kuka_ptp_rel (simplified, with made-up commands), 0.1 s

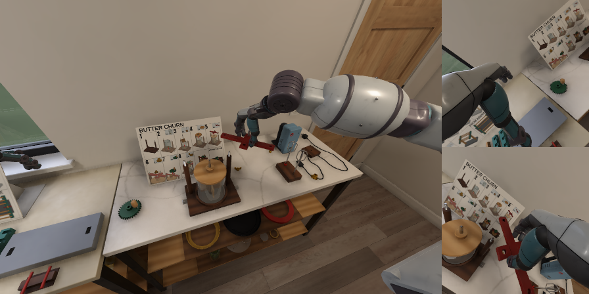R joints 88 72 -71 128 61 -72 51, 596 -281 300, 1 0 -100, 99 12 1, 52, tips 21 22 153, 33 94 155, 10 95 154. L joints 73 90 -56 121 82 -58 18, 558 446 315, 0 0 -100, -97 26 0, 119, tips 21 28 143, 30 -144 145, 6 -144 146. Torso joints 547. Base. Head -18 40. Camera 138 -26 677, 73 -24 -64, -31 -95 0

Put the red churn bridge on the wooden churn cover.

R: PTP_REL {A1 0.30, A2 -1.54, A3 -0.15, A4 -0.52, A5 1.25, A6 0.81, A7 -3.13}
R: GRIP(37.1)
L: PTP_REL {A1 -0.03, A2 -0.02, A3 -0.03, A4 -0.05, A5 0.00, A6 0.02, A7 -0.03}
